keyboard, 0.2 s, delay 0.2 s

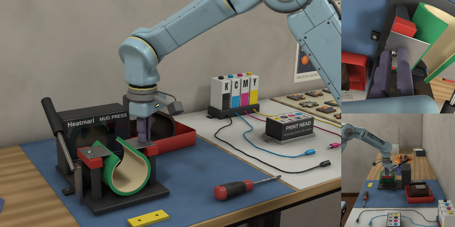R -60 372 978, -1 100 0, -43 -1 -90, 10. Camera 497, 0 31 95, 100 0 0

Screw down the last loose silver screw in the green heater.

> a1 w2 e24 x10
